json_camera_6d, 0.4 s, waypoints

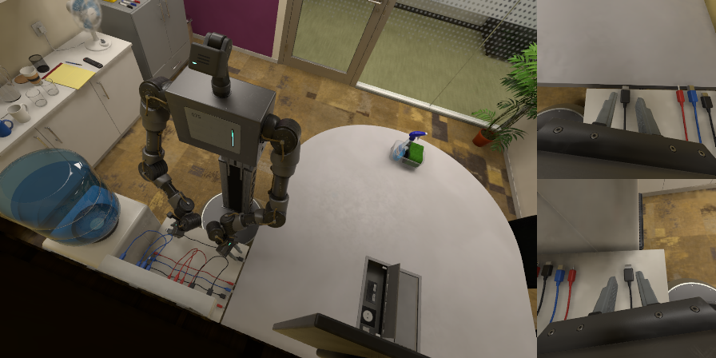R -511 265 1339, -70 29 65, 13 -84 53, 33. L -160 391 1306, 45 71 54, -51 70 -49, 33. Base. Camera 2128, 11 -52 -85
{"right": {"position": [-0.511, 0.265, 1.339], "rotation": [-0.702, -0.456, -0.548, 0.135, -0.840, 0.526], "gripper": 0.033}, "left": {"position": [-0.160, 0.391, 1.306], "rotation": [0.732, 0.056, -0.679, -0.511, 0.705, -0.492], "gripper": 0.033}, "base": [0.000, 0.000, 0.000]}

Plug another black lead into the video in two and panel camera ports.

{"right": {"position": [-0.515, 0.263, 1.339], "rotation": [-0.690, -0.537, -0.485, 0.261, -0.810, 0.525], "gripper": 0.033}, "left": {"position": [-0.156, 0.392, 1.305], "rotation": [0.784, -0.012, -0.621, -0.395, 0.761, -0.514], "gripper": 0.033}, "base": [0.000, 0.000, 0.000]}
